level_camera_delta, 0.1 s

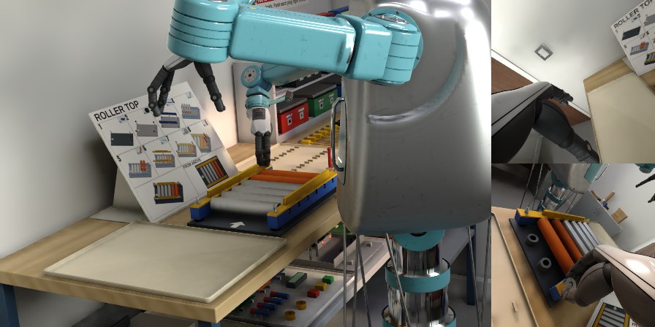R 10 554 2083, 1 100 1, -9 1 -100, 17, tips 14 30 124, 21 62 125, 3 62 124. L -127 286 1497, 0 100 0, 99 0 -16, 96, tips 15 12 123, 21 -106 124, 4 -106 125. Base. Camera 623, -2 26 97, 100 8 0

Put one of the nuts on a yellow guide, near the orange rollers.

R499500499500555502485t502514496i499491497m501496498 L500500500500500500500 B500500500
